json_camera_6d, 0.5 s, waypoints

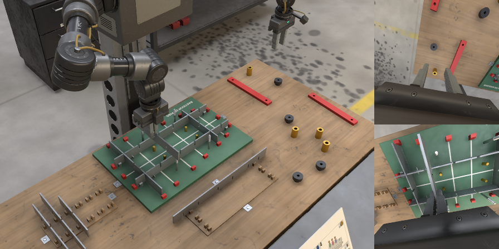R -117 31 1432, -1 74 67, 74 -45 50, 4. L 370 -329 1718, -1 74 68, -71 47 -52, 40. Base. Camera 1124, 1 -74 -68
{"right": {"position": [-0.117, 0.031, 1.432], "rotation": [-0.673, -0.504, 0.542, 0.740, -0.449, 0.501], "gripper": 0.004}, "left": {"position": [0.370, -0.329, 1.718], "rotation": [0.701, 0.488, -0.520, -0.713, 0.470, -0.520], "gripper": 0.040}, "base": [0.000, 0.000, 0.000]}

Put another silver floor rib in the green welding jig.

{"right": {"position": [-0.073, 0.024, 1.489], "rotation": [-0.674, -0.503, 0.541, 0.739, -0.452, 0.499], "gripper": 0.000}, "left": {"position": [0.370, -0.329, 1.718], "rotation": [0.701, 0.488, -0.520, -0.713, 0.469, -0.520], "gripper": 0.040}, "base": [0.000, 0.000, 0.000]}
